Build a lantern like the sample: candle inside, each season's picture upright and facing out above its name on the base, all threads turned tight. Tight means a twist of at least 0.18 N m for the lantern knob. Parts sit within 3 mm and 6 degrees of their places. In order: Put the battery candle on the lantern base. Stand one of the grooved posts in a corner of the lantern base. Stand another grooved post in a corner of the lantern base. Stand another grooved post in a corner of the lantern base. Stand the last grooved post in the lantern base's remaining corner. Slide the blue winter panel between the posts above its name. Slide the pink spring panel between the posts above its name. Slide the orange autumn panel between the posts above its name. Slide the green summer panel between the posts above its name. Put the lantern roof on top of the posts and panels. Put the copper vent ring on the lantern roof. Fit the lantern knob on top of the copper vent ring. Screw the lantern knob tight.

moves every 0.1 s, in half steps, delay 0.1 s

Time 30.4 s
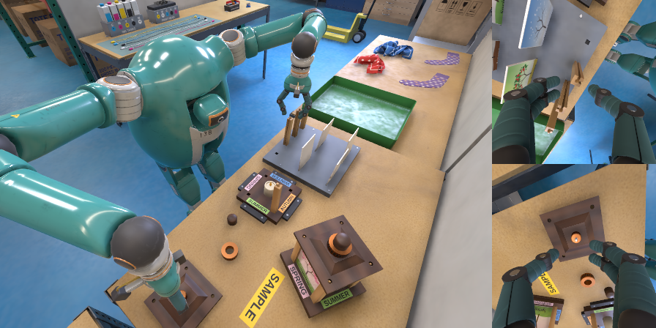C548 R462642288500600500442500581045t500468645i512531647m488530646e394568316 L545627431502600500403502525042t500531646i512471646m488471647e565573503

L500540500
hold
L500504500
hold
hold
Lt500487500i500507502
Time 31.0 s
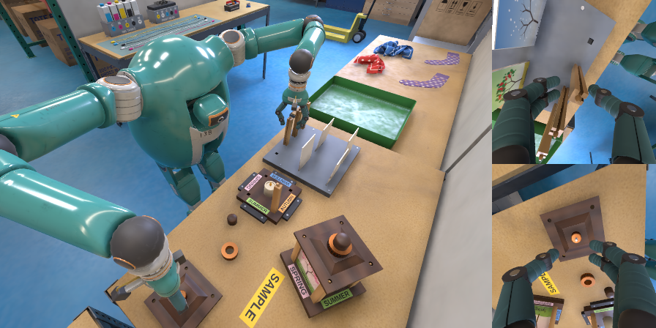C548 R462642288500600500442500581045t500468645i512531647m488530646e394568316 L545637431502600500403502525042t500531646i512471646m488471647e566577503

hold
Li500508501
Li500510499
Li500511499
Li500511499
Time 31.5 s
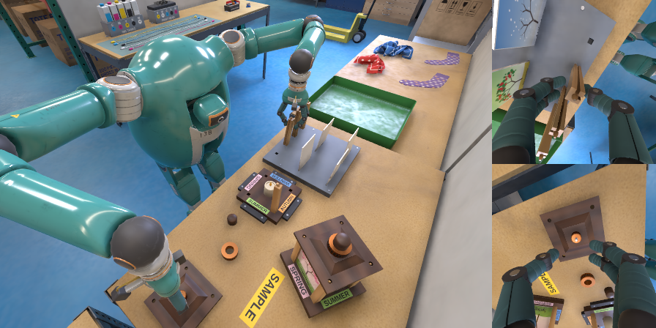C548 R462642288500600500442500581045t500468645i512531647m488530646e394568316 L545637431502600500403502525026t500518646i512480648m488471647e566577503

Li500510498
Li500510497
Lt500498499i500513496
Lt500496498i500513495
Lt500494497i500514494
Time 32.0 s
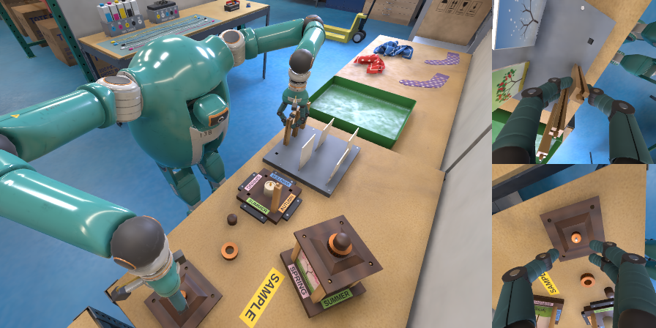C548 R462642288500600500442500581045t500468645i512531647m488530646e394568316 L545637431502600500403502525022t500520646i512491647m488471647e566577503

Lt500491496i500514493
L500496500t500488496
L500482500
L500464494
L498454468e503478465
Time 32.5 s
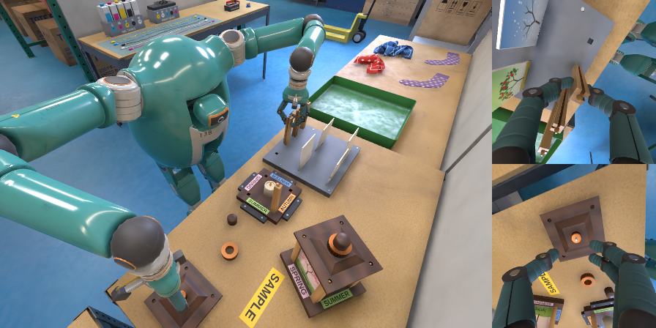C548 R462642288500600500442500581045t500468645i512531647m488530646e394568316 L545634431502600500403502525021t500519646i512492646m488471647e566577503

L495454438
L495470407
L494490387500498500500
L494498379
L494498379500498500500
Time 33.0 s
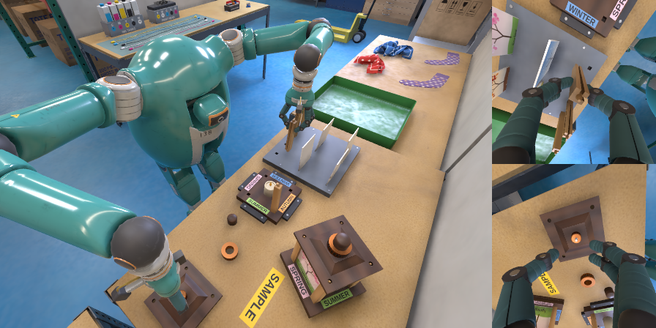C548 R462642288500600500442500581045t500468645i512531647m488530646e394568316 L544626409502600500403502525021t500519645i512492646m488471647e568574483

L494498379499498499500e478498383
L492500380499498499500
L493504386499498499500
L494512398499498499500
L498526438
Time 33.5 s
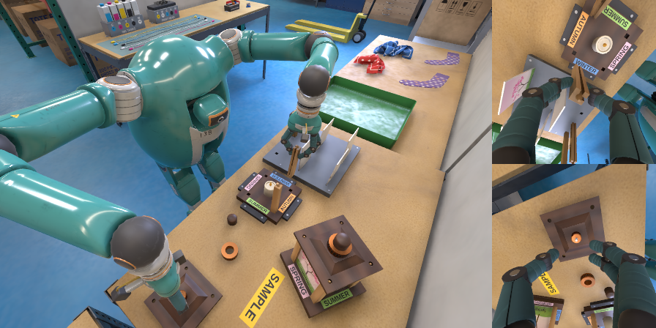C548 R462642288500600500442500581045t500468645i512531647m488530646e394568316 L542626378502600501403501523021t500519645i512492646m488471647e562575452

L502534477
L503524497
hold
L499502501
hold
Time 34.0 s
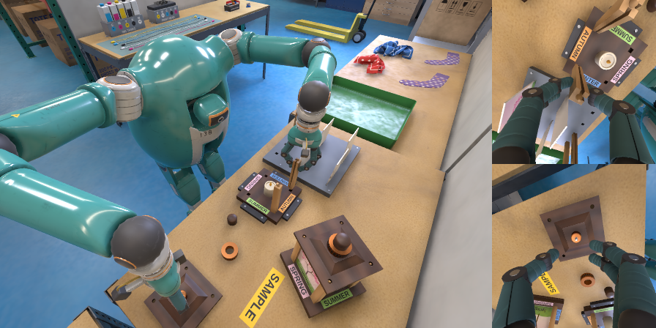C548 R462642288500600500442500581045t500468645i512531647m488530646e394568316 L542632372502600500403502523021t500519645i512492646m488471647e558578445

hold
L501504501499496499500
L502508504497494500500
L502512504497494500500
L501512501
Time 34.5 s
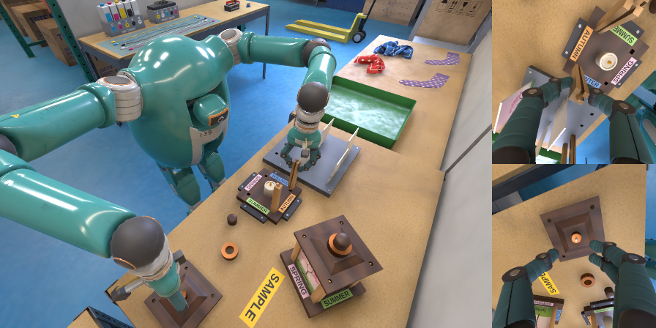C548 R462642288500600500442500581045t500468645i512531647m488530646e394568316 L542633373502600499402502520021t500519645i512492646m488471647e559579445

L500512500
L500512500
L500512500
L500510500
L500510500
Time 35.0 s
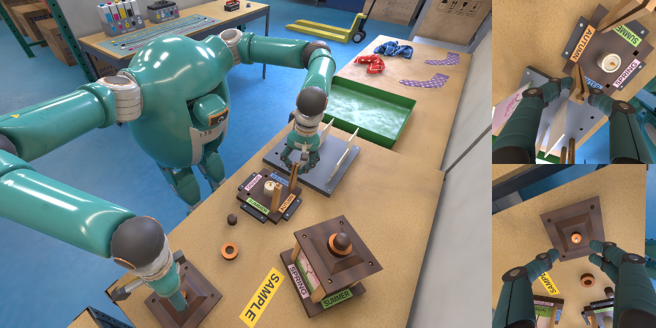C548 R462642288500600500442500581045t500468645i512531647m488530646e394568316 L542636373502600499402502519021t500519645i512492646m488471647e560581446

L500508500
L500506500
L500500500
hold
Lt500497500i500504498
Lt500496500i500506497
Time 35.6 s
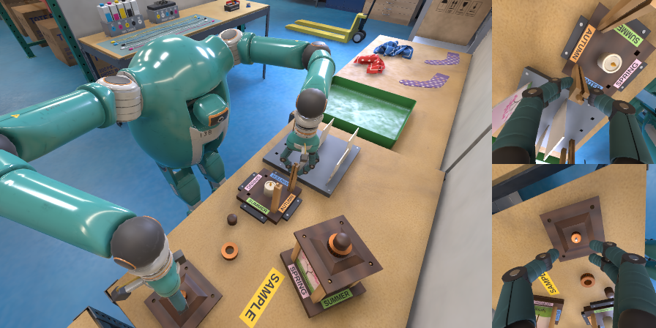C548 R462642288500600500442500581045t500468645i512531647m488530646e394568316 L542637373502600499402502519021t500519645i512492646m488471647e560581446

Lt500494500i500508496
Lt500492499i500511495
Lt500495499i500508497
Lt500499499i500502499
L500502500500498500500t500502499i500499500m500499500
Lt500503500i500498500m500497500
L500500500t500504500i500497500m500496500
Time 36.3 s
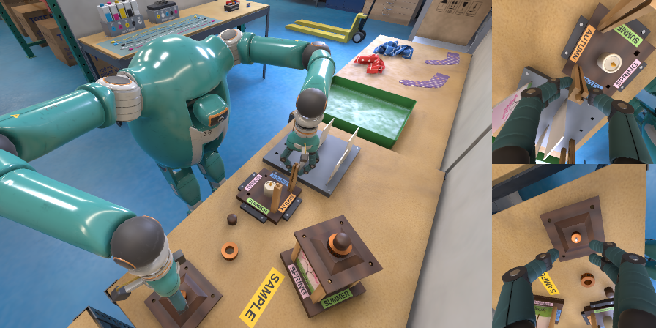C548 R462642288500600500442500581045t500468645i512531647m488530646e394568316 L542637373502600499402502519022t500519647i512490647m488471647e560581446

L500498500t500507500i500493500m500494500
L500490500t500510499i500483500m500492500
L500474500t500507499m500496500
L501454501m500500499
L503426511m500504500
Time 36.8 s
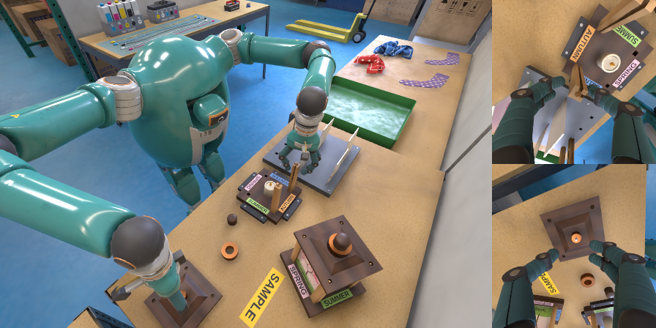C548 R462642288500600500442500581045t500468645i512531647m488530646e394568316 L542636373502600499402502518040t500529646i512479647m488464647e560580446

L507414531m500506500
L512436572m500506500
L520466607501502501500
L525478622
L523476621501504501500
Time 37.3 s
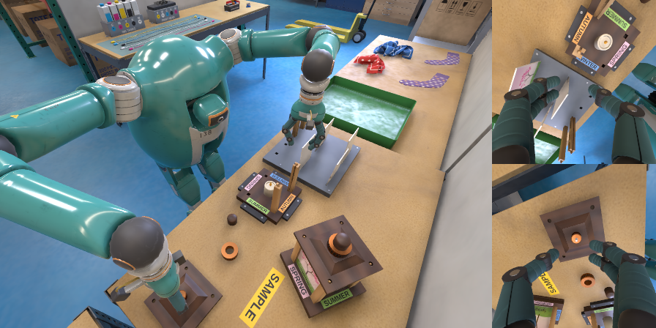C548 R462642288500600500442500581045t500468645i512531647m488530646e394568316 L544619384503600498402503518043t500531646i512471647m488469646e564572459

L520478621
L520478621503504503500
L523478621e492482622
L524480620503502500500
L523492618503504500500
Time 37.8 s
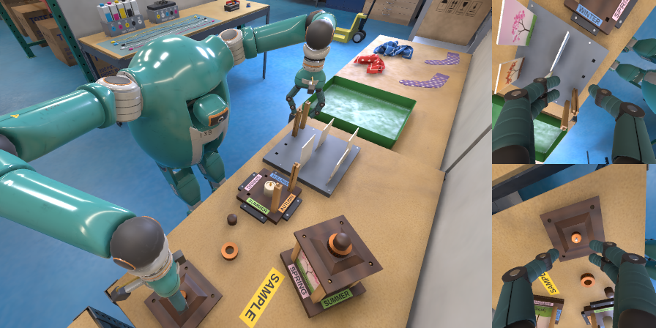C548 R462642288500600500442500581045t500468645i512531647m488530646e394568316 L551612419502600499402502522043t500531646i512471647m488470646e566569492

L520514607
L516550582501502501500
L511580552
L505594524
L502590507
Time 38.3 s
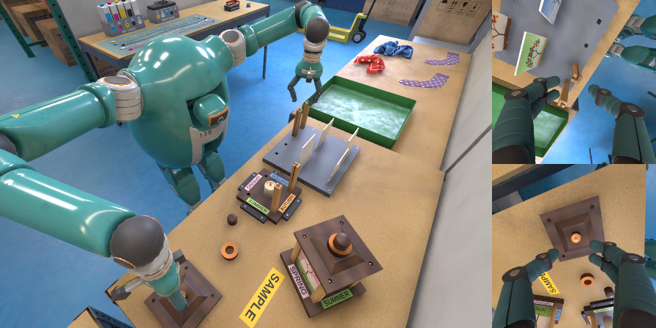C548 R462642288500600500442500581045t500468645i512531647m488530646e394568316 L556621444502600500403502524043t500531646i512471647m488470646e559570519

L499570501
L499546501
L500522500
hold
hold
